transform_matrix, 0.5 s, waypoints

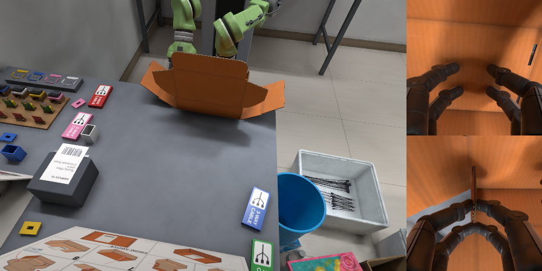R 564 -115 76, 56 0 -83, 0 100 0, 0, tips 18 -6 145, 18 6 146, -18 5 145, -18 -4 145. L 518 25 24, 0 0 -100, -1 100 0, 34, tips 18 23 147, 18 -27 148, -18 -23 147, -18 25 148. Base. Camera 1183 46 634, -61 -7 -79, -16 99 3
right matrix: -0.829 -0.004 0.559 0.564 -0.003 1.000 0.003 -0.115 -0.559 0.001 -0.829 0.076; gripper: 0.000; thumb: 0.018 -0.006 0.145; index: 0.018 0.006 0.146; middle: -0.018 0.005 0.145; ring: -0.018 -0.004 0.145
left matrix: -1.000 -0.006 -0.001 0.518 -0.006 1.000 -0.003 0.025 0.001 -0.003 -1.000 0.024; gripper: 0.034; thumb: 0.018 0.023 0.147; index: 0.018 -0.027 0.148; middle: -0.018 -0.023 0.147; ring: -0.018 0.025 0.148
base: 0.000 0.000 0.000

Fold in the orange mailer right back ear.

right matrix: -0.843 -0.007 0.538 0.561 -0.007 1.000 0.003 -0.116 -0.538 -0.001 -0.843 0.066; thumb: 0.018 0.024 0.123; index: 0.018 -0.039 0.108; middle: -0.018 -0.038 0.109; ring: -0.018 0.038 0.109
left matrix: -0.985 -0.005 0.171 0.503 -0.005 1.000 -0.002 0.053 -0.171 -0.003 -0.985 0.094; gripper: 0.013; thumb: 0.018 0.020 0.146; index: 0.018 -0.021 0.146; middle: -0.018 -0.020 0.146; ring: -0.018 0.020 0.146
